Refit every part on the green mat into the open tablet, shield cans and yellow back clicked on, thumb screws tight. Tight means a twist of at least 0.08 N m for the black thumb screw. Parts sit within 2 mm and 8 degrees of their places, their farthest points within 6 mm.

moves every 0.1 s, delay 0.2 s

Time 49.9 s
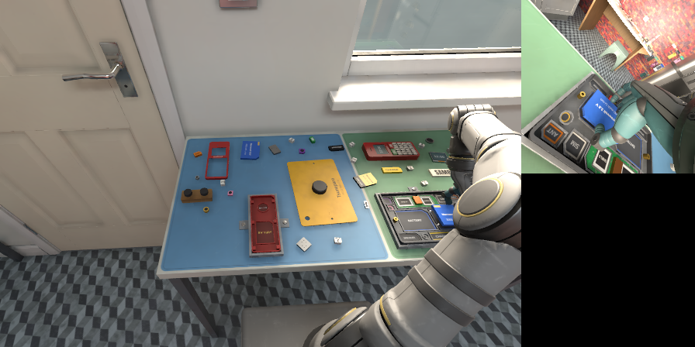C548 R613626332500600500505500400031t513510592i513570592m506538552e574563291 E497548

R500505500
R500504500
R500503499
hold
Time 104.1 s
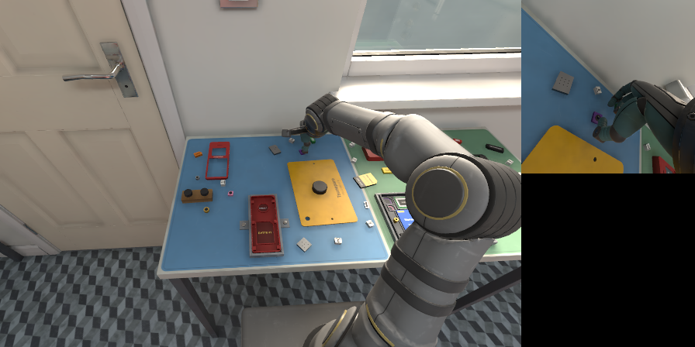C548 R533626392500600500501500600015t514520590i514559592m505536562e557556294 E497548

R499505499500483500500
R500505499500486500500
R500506499500490500500
R500506500500494501500
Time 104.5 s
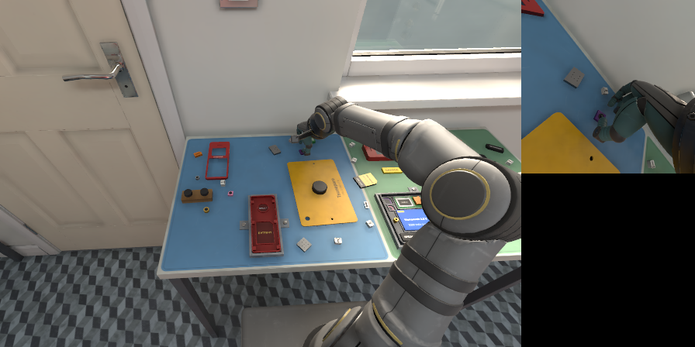C548 R532628391500600500480500598015t514520590i514559592m505536562e563559295 E497548

R500506500
R500506500
R500506500500499500500
hold
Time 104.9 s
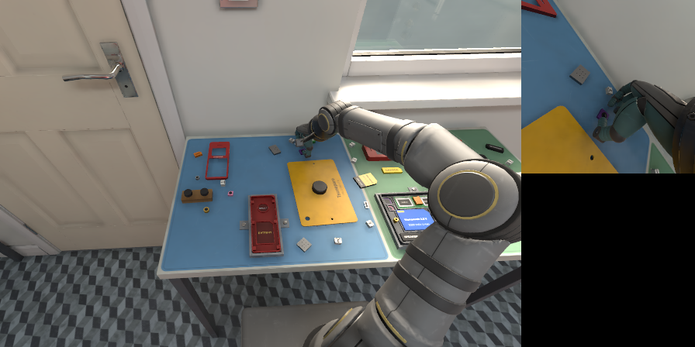C548 R532630391500600500473500596015t514520590i514559592m505536562e567562296 E497548

hold
R501501500
hold
hold
hold
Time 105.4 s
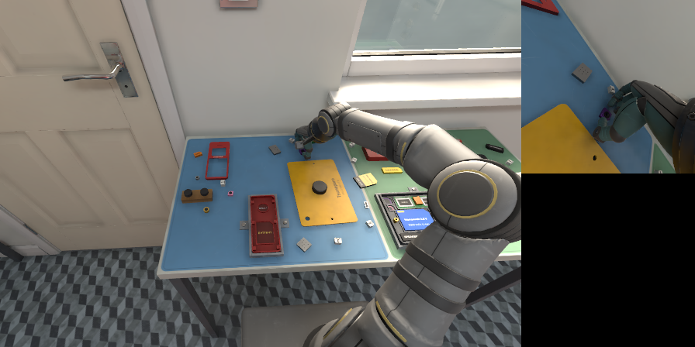C548 R532631391500600500472500596015t514520590i514559592m505536562e567562296 E497548

Rt500503500i500497500
Rt500505500i501495500
Ri501495500
Ri500495500
Rt500502500i500495500
Rt500502500i500495500
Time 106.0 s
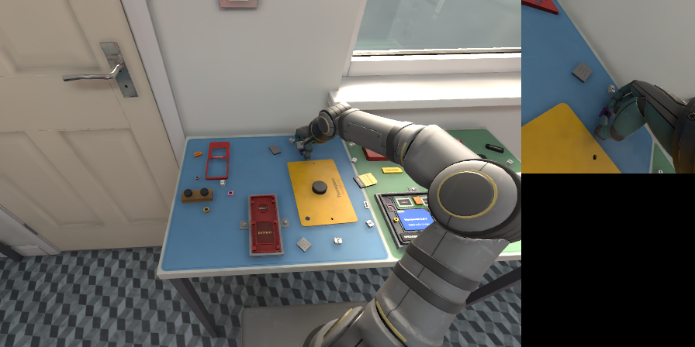C548 R532631391500600500472500596009t514524590i515554592m505536562e567562296 E497548

Rt500501500
Rt500500499i500498498
R500500500t501502498i501497497m500500497
hold
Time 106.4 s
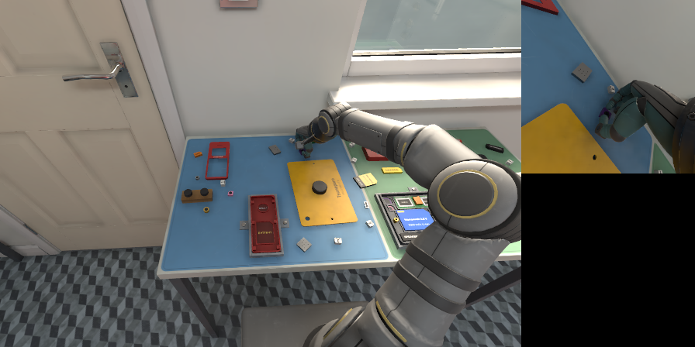C548 R532631391500600500472500596007t514525591i515551593m505536562e567562296 E497548

Rt501504499i501496499
Rt500504499m500500497
hold
Ri500495498m500500497
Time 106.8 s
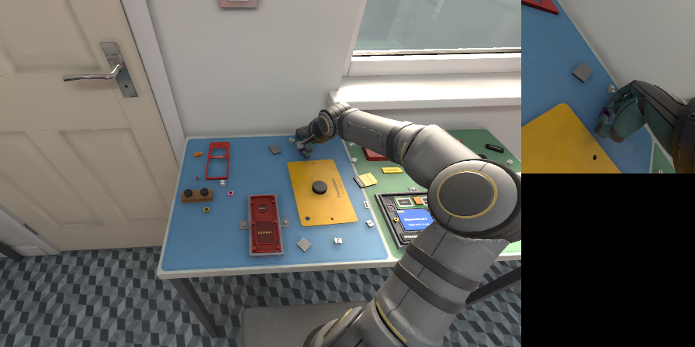C548 R532631391500600500472500596007t515525590i515551591m505537559e567562296 E497548

hold
R500498500
R500494500t500504498m500501498e503501499
R503487498500498500500
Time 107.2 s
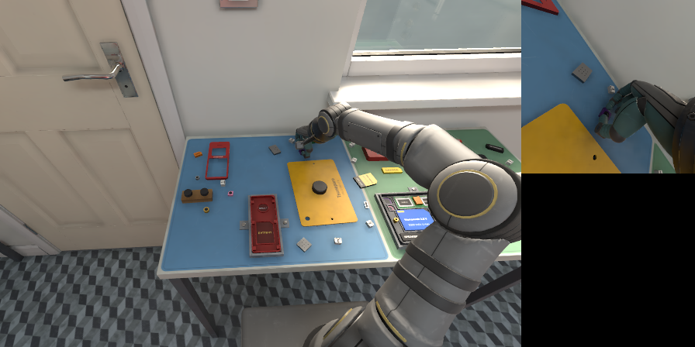C548 R532631391500600500472500596007t515525591i515551592m505537556e567562296 E497548

R508479493501494500500
R517476484502487501500
R528476472503478501500
R539480463504470502500
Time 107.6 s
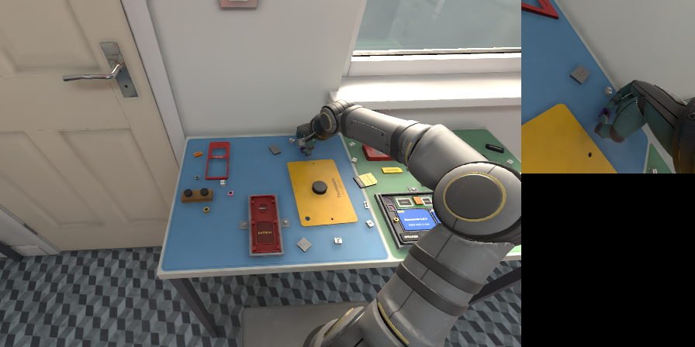C548 R533628390500600500470500595007t515525591i515551592m505538554e569562294 E497548

R546485456505464503500
R551490452505460505500
R552494451505459506500e551559469
R553497450504458506500e540558477
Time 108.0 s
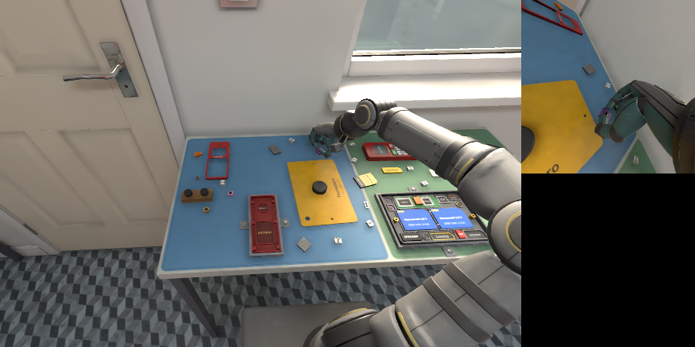C548 R544621380498600504443496582007t515525591i515551592m505538554e584568283 E497548

R552499450503458506500
R552501451502459506500
R550503453501460506500
R545507458500463506500
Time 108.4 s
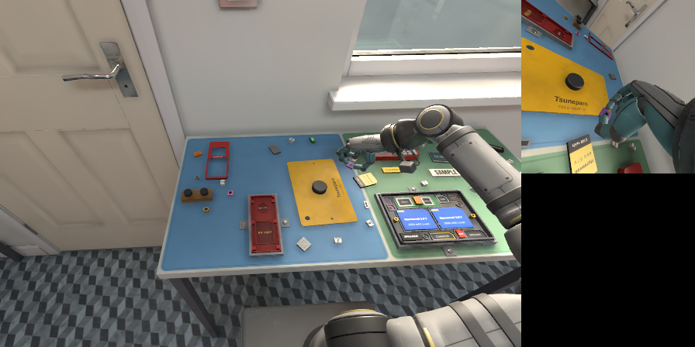C548 R561619363489599506413488547007t515525591i515551592m505538554e599586274 E497548

R537511465499469505500
R526514475499478503500
R515514485499487502500
R507512493499493500500
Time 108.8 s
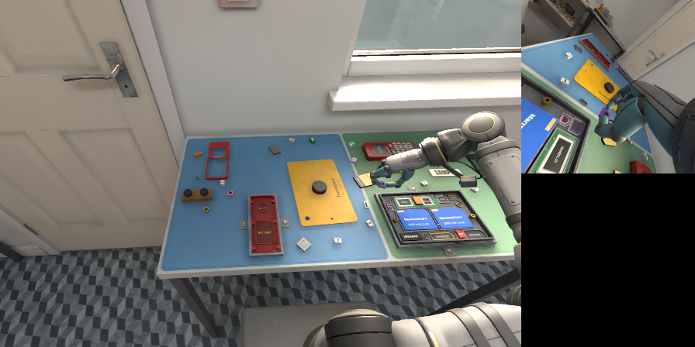C548 R576621349481598502402481507007t515525591i515551592m505538554e602596273 E497548

hold
hold
hold
hold
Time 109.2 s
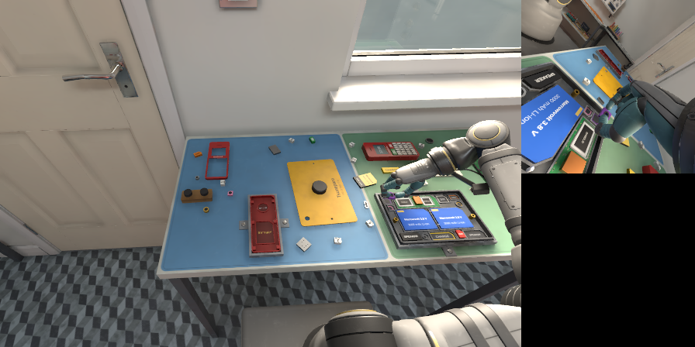C548 R580625345479598499402479495007t515525591i515551592m505538554e602599274 E497548

hold
hold
R499500501
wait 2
R499502501500499500500
R499505501500498501500
R499507501
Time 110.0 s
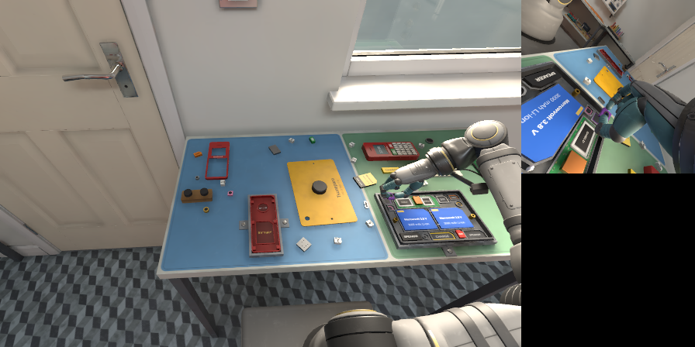C548 R580625345480598499402480495007t515525591i515551592m505538554e602598274 E497548

R499507501
R499505501500499500500
R500504500
R500503500
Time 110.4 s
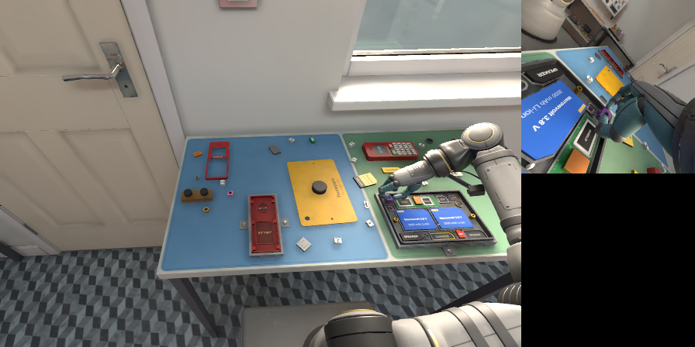C548 R580627345479598499403479493007t515525591i515551592m505538554e602600275 E497548

R501503500
R501502499
R502501499
hold
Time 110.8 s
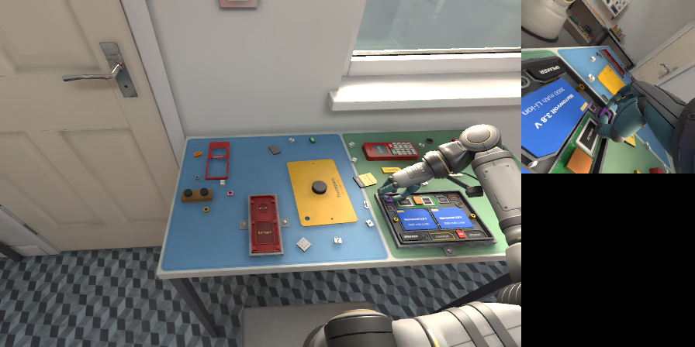C548 R580628345479598498403479493007t515525591i515551592m505538554e603600275 E497548

R502500499
hold
hold
R499500501
